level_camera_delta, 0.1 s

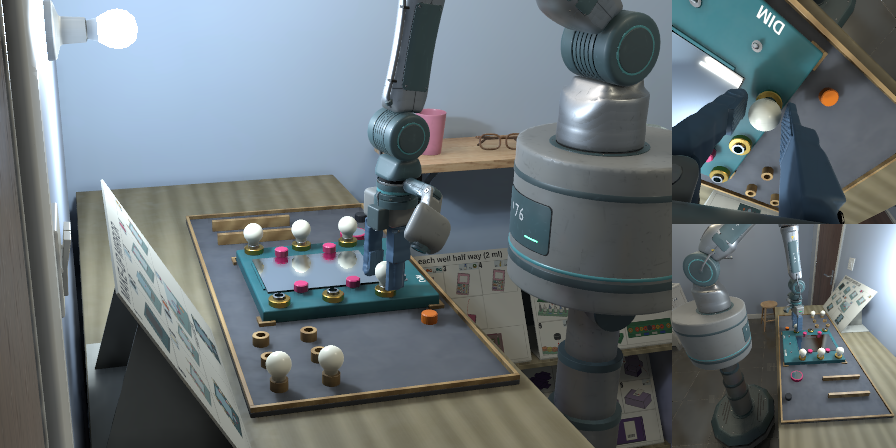R 100 599 1408, 0 100 0, 55 0 -84, 45. Base. Camera 663, 0 34 94, 100 -1 0

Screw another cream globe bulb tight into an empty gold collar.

R508500508500448500500 B500500500
